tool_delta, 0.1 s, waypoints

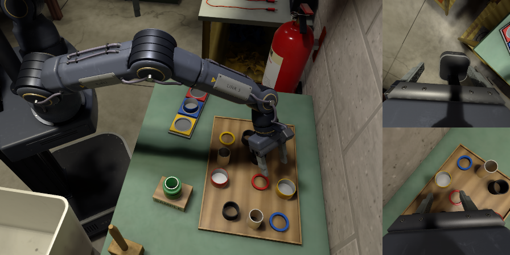R 242 780 439, 28 87 -41, -83 -1 -56, 66. L -227 627 1044, 0 100 0, 43 0 -90, 110. Base. Camera 870, 0 80 60, 100 1 0

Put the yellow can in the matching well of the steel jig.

R533495531500501502500 L500500500 B500500500
